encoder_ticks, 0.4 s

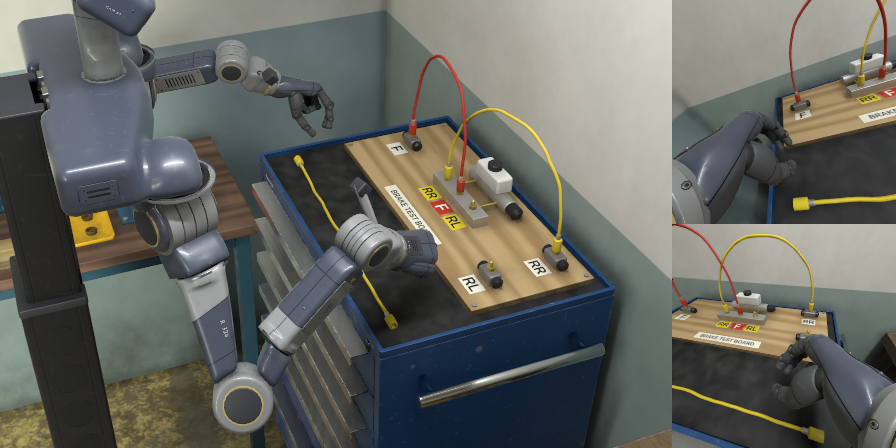R joints 68 33 -59 116 55 -80 32, 470 -179 84, 6 59 -80, 100 -7 2, 21, tips 15 29 125, 24 65 126, 6 65 126, -10 41 65, -22 39 59. L joints 90 66 -88 116 53 -51 44, 489 306 84, 27 -28 -92, -95 -21 -22, 21, tips 15 -29 124, 24 -65 125, 6 -65 125, -10 -40 66, -21 -39 60. Torso joints 638. Base. Camera -105 -1406 1124, 28 76 -58, 94 -35 -1
2822,2429,1375,3364,2669,1141,2415,21,15,29,125,24,65,126,6,65,126,-10,41,65,-22,39,59,3077,2796,1050,3365,2649,1464,2548,21,15,-29,124,24,-65,125,6,-65,125,-10,-40,66,-21,-39,60,638,0,0,2048

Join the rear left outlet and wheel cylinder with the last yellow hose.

2834,2496,1336,3430,2579,1040,2412,21,15,29,124,24,65,126,7,65,126,-10,41,65,-21,39,58,3053,2874,1033,3397,2658,1401,2529,21,15,-28,125,24,-64,125,6,-65,125,-10,-40,66,-22,-39,59,637,0,0,2048
